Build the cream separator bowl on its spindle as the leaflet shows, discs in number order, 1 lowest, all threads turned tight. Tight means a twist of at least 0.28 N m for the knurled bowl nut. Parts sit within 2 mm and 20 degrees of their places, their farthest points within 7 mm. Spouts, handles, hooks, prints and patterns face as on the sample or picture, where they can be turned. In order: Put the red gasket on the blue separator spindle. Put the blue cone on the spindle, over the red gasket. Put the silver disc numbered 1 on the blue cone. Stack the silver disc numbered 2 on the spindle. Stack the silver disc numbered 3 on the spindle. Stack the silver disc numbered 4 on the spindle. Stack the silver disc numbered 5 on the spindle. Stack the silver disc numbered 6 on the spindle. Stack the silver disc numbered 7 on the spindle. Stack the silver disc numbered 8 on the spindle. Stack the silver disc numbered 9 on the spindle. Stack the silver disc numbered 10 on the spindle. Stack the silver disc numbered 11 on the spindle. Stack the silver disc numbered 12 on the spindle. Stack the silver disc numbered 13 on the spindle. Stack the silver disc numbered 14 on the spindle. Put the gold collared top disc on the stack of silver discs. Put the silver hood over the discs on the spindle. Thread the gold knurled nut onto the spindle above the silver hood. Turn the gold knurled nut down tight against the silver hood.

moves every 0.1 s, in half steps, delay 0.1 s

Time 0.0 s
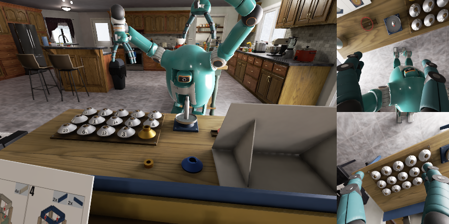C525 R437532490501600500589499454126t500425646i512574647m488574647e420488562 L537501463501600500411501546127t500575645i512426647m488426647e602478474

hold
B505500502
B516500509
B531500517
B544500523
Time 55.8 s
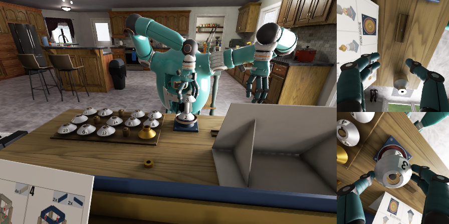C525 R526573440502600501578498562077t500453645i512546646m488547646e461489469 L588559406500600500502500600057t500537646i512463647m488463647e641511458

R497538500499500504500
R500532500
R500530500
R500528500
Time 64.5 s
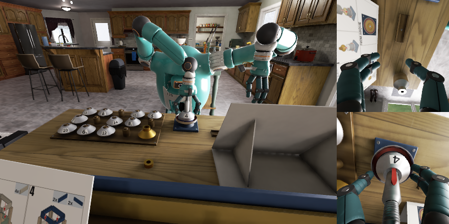C525 R527590440501600499599500515085t500447646i512549647m488549647e469491468 L588559406500600500502500600057t500537646i512463647m488463647e641510458

R498496503t500499500i500504500m500504500
R496482518m500503500
R496466535
R494456553
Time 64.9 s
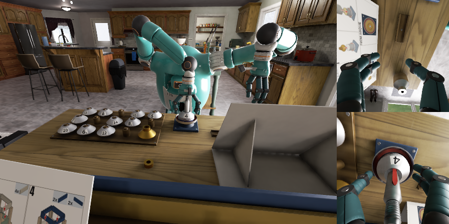C525 R526587442501600499599500515090t500446646i512553647m488553647e468487470 L588559405500600500502500600057t500537646i512463647m488463647e641510458

R485456564502498501500
R457476555502490501500
R428498540501480498500
R407512524501474498500
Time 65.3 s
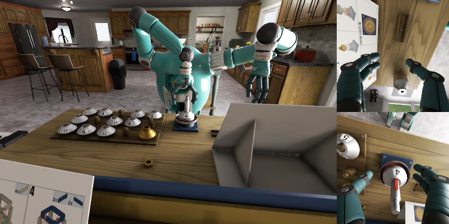C525 R519580454500600499598500520091t500446646i512553647m488553647e458480477 L588559406500600500502500600057t500537646i512463647m488463647e641510458

R400520513503472500500
R401524509503470500500
R403526510503470500500e417516519
R409536510503470500500
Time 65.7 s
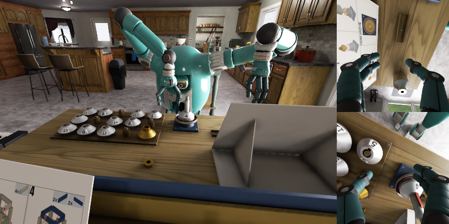C525 R498585457502600500591498541091t500446646i512553647m488553647e438482481 L588559406500600500502500600057t500537646i512463647m488463647e641510458

R420548508500470500500
R448560505500472500500
R473562502500478500500
R490556500502486501500
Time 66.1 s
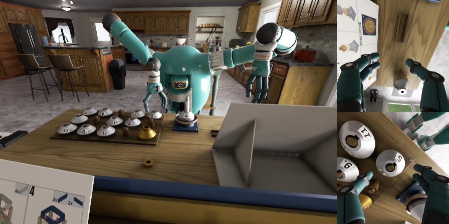C525 R483596459503600501580497560091t500446646i512553647m488553647e429490480 L588559406500600500502500600057t500537646i512463647m488463647e641510458

R498542499
R500522500
hold
hold
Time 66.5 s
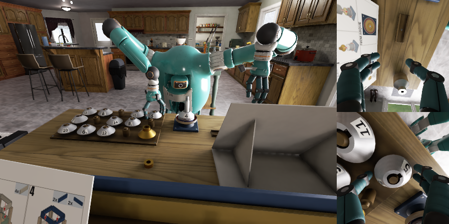C525 R483603459502600502578497563091t500446646i512553647m488553647e430493476 L588559406500600500502500600057t500537646i512463647m488463647e641510458

hold
R503500500
R503502500t500506500i500497500m500496500
Rt500507500i500496500
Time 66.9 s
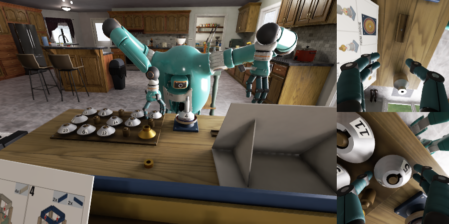C525 R483603459502600502578497563089t500447646i512553647m488553647e430493476 L588559406500600500502500600057t500537646i512463647m488463647e641510458

Rt500505500m500495500
Ri500496500m500495500
Ri500496500m500495500
Rt500501500i500496500m500495500
Rt500497500i500496500m500501500
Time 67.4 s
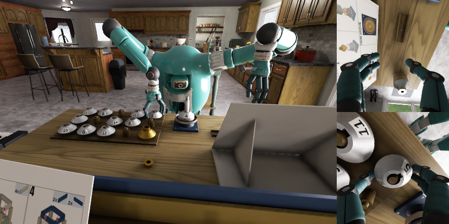C525 R483603459502600502578497563079t500451646i512547647m488547647e431493476 L588559406500600500502500600057t500537646i512463647m488463647e641510458

Ri500496500m500501500
Rt500503500i500499500m500498500
Rt500508500i500497500m500494500
R500496500t500511500i500495500m500492500
R500476500i500493500
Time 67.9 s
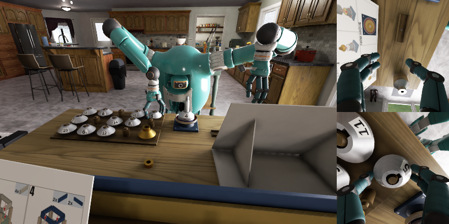C525 R483603459502600502578497563078t500451646i512546647m488546647e430493476 L588559406500600500502500600057t500537646i512463647m488463647e641510458

R502452501t500509500i500492500m500492500
R508432496500496500500
R520420490500490500500i500492499
R539420482500490500500t500510499e516468518
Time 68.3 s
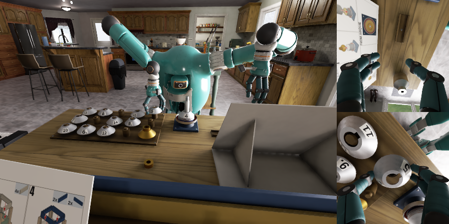C525 R484592458502600501576497564077t500451646i512545647m488545647e428487482 L588559406500600500502500600057t500537646i512463647m488463647e641510458

R557424476500492500500e536472503
R565424472500490500500e541476496
R566426471500490500500
R566432471500490500500
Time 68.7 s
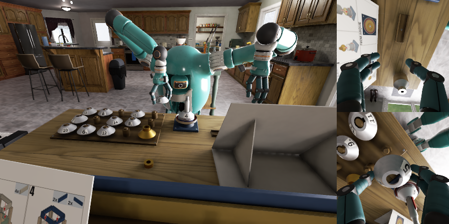C525 R496575453502600501571498570076t500451645i512545647m488545647e437482482 L588559406500600500502500600057t500537646i512463647m488463647e641510458

R570436469500490500500
R578450465500488500500
R586466461500488500500
R584486461500490500500
